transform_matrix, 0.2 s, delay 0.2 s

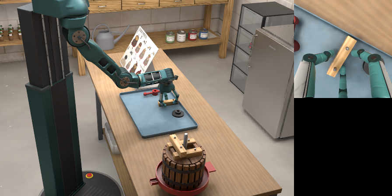R 328 476 30, 10 18 -98, 72 -69 -5, 51, tips 0 -34 153, 29 17 153, -29 17 153. Base. Camera 1107 -1163 1143, -42 75 -52, 86 50 2
matrix: 0.684 0.723 0.096 0.328 0.703 -0.689 0.178 0.476 0.194 -0.054 -0.979 0.030; gripper: 0.051; thumb: 0.000 -0.034 0.153; index: 0.029 0.017 0.153; middle: -0.029 0.017 0.153
base: 0.000 0.000 0.000

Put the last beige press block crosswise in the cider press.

matrix: 0.684 0.723 0.097 0.328 0.702 -0.689 0.179 0.476 0.196 -0.055 -0.979 0.028; gripper: 0.042; thumb: 0.000 -0.028 0.153; index: 0.024 0.014 0.153; middle: -0.024 0.014 0.153
base: 0.000 0.000 0.001
